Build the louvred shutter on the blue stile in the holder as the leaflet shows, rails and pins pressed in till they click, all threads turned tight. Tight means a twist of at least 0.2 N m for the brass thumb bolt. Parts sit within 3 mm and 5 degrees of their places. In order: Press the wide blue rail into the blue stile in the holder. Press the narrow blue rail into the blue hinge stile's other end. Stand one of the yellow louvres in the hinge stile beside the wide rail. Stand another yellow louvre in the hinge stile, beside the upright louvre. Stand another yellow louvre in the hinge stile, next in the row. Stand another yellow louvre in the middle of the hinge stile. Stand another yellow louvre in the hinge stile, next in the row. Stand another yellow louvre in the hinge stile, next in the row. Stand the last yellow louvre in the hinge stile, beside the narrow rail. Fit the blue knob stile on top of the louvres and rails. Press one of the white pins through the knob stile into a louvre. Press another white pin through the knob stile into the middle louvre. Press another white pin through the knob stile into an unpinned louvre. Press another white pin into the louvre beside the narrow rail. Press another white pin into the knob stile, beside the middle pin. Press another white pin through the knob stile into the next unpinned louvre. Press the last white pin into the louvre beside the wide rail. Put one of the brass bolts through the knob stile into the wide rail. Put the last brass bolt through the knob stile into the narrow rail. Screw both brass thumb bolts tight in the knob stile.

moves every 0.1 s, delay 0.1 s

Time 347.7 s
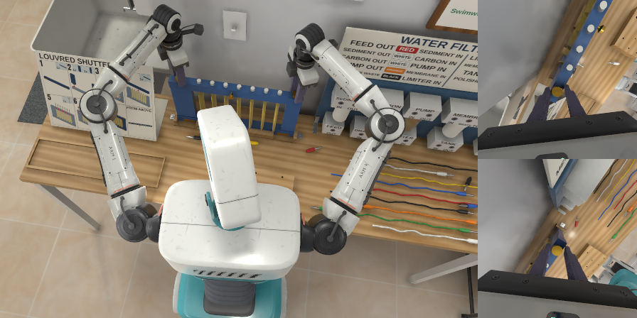C565 R549767432500600501547501412036e595716374 L453767447500600500560501420036e413714385

R500500500500446499500 L500499499500450500500
R500500500499446499500 L500500500500450499500e501495497
R500500500499446500500 L500500500500451499500
R499500500500445500500 L500499500500451500500
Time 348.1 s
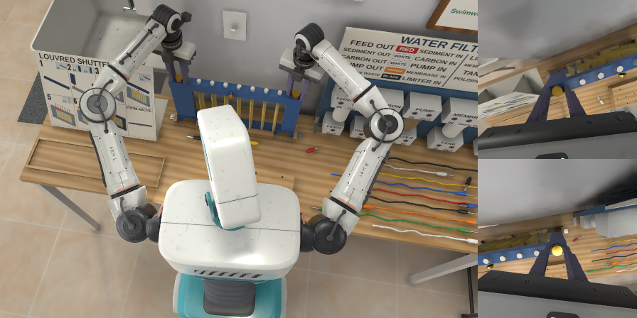C565 R549767431500600500599500484036e595719375 L453767447500600500600500491036e413712384

R500500500500449500500e501502501 L500500500500454500500e502494498
R500500500500469499500 L500500500500471500500
R500500500500489499500 L500500500500489500500
R500500500
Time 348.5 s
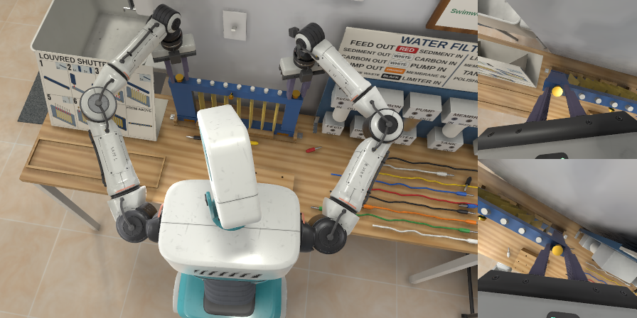C565 R549767431500600501597500522036e595719375 L453767447500600500596500526036e414710383

hold
R500500500500501500476 L500500500500501500476
L500500499500502500500
R500500500500505500500 L500500500500505500500
